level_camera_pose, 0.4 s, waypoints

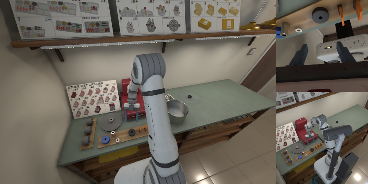R -47 587 403, -3 76 -64, 100 -1 -5, 69. Base. Camera 731, 0 63 78, 100 0 0
R488647351497576436600499495069 B500500500

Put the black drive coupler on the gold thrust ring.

R488667345505577436600499507069
